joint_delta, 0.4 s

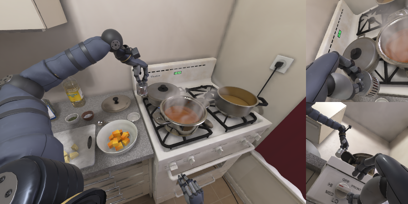R joints 21 16 -86 54 34 83 0, 382 48 821, 50 86 1, 1 -2 100, 35, tips 15 22 125, 23 72 125, 6 72 125, -10 40 66, -21 39 60. L joints 108 74 -87 103 88 -74 19, 533 371 1194, 0 -1 -100, -98 20 0, 6, tips 15 -40 124, 23 -59 125, 6 -63 125, -10 -43 56, -22 -42 51. Torso joints 749. Base. Head 32 38. Camera 124 46 1474, 67 42 -61, 53 -85 0

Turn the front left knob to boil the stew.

R500500500501500500500499t500499500i500500500m500500500r500500500l500500500 L500500500500500499501494t501481492i498510496m500510495r500500500l501500500 B500500500
